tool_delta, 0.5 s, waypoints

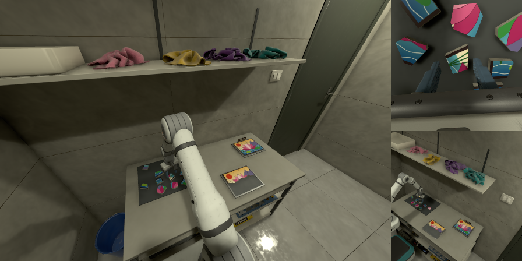R -172 767 594, 0 100 0, -77 0 -64, 53. Base. Camera 824, 0 56 83, 100 0 0

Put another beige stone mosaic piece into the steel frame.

R501500514500500501500 B500500500
